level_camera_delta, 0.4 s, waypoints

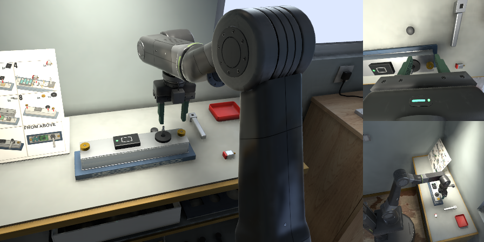R 7 477 689, 0 100 1, 95 0 31, 58. Base. Camera 587, 4 58 82, 100 -7 0

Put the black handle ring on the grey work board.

R476489453499500500500 B500500500
